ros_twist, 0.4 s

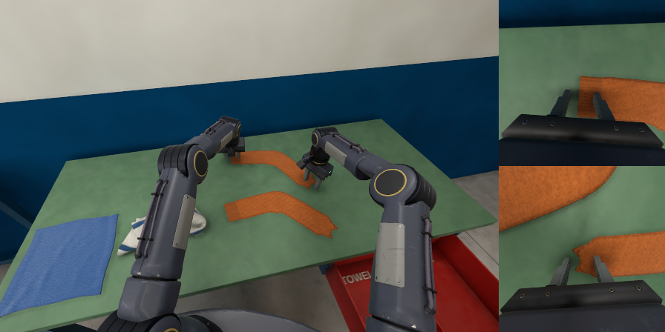R 658 -136 834, 0 0 -100, 68 73 0, 44. L 753 211 837, 33 8 -94, 24 -97 0, 44. Base. Camera 55 14 1502, 69 12 -71, 17 -99 0

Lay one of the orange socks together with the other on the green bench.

right_twist: {linear: {x: 0.001, y: 0.005, z: 0.000}, angular: {x: 0.00, y: 0.00, z: 0.00}}
right_gripper: {position: 0.029}
left_twist: {linear: {x: 0.002, y: -0.006, z: -0.003}, angular: {x: 0.00, y: 0.00, z: 0.00}}
left_gripper: {position: 0.029}
cmd_vel: {linear: {x: 0.000, y: 0.000}, angular: {z: 0.000}}
